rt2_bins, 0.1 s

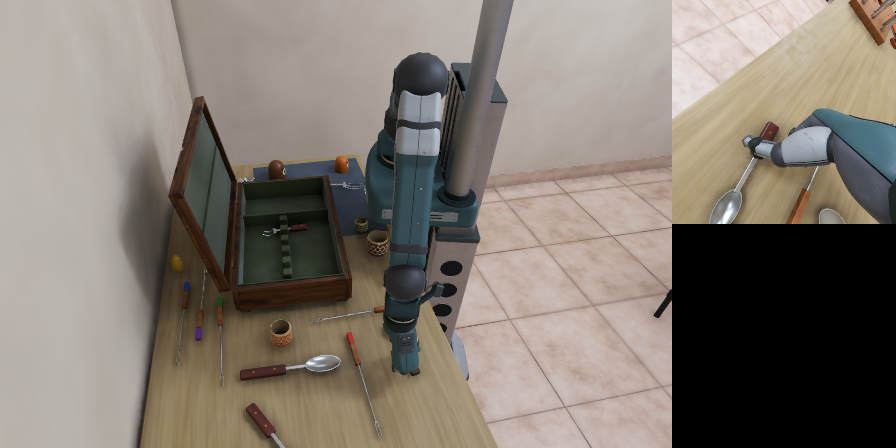R 74 485 23, 16 -44 -88, -20 86 -46, 0, tips 66 34 115, 20 43 117, 5 40 64. Base. Camera 164 1047 842, 6 -78 -63, -100 -7 0

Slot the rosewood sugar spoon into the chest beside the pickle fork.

0 128 128 122 128 128 128 255 129 127 128 128 128 128 128 128 128 128 128 128
